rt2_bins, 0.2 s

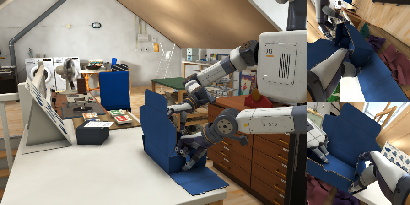R 561 -95 927, 46 22 -86, 87 8 48, 96, tips 15 -12 123, 24 107 124, 6 106 125, -10 41 66, -21 39 60. L 596 97 865, 52 -2 -86, 2 100 -1, 29, tips 14 -45 123, 24 -113 121, 5 -65 120, -10 -41 64, -21 -39 59. Base. Camera 969 810 1264, -34 -91 -22, -93 36 -3

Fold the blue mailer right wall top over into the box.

0 129 134 124 124 147 141 0 129 129 128 127 127 129 128 128 128 128 128 128 128 128 128 128 128 128 128 128 128 218 128 128 128 128 128 128 128 128 128 128 128 128 128 128 128 128 128 128
